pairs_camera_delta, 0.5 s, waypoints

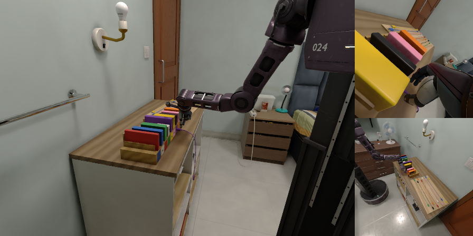R 23 35 1004, -9 93 36, 18 -34 92, 28, tips 12 18 105, 20 59 106, 5 60 105, -9 35 51, -18 34 46. Base. Camera 1214, 3 -94 -34

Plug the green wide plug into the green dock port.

position x=+72 y=-50 z=-16 rotation rx=+0.1 ry=-32.6 rz=-4.7 grip=-2 thumb thumb_x=+1 thumb_y=+2 thumb_z=+0 index index_x=+0 index_y=-1 index_z=+0 middle middle_x=+1 middle_y=-1 middle_z=+0 ring ring_x=+0 ring_y=-1 ring_z=+3 little little_x=+1 little_y=-1 little_z=+4 | base forward=+0 left=+0 turn_left=+0.0
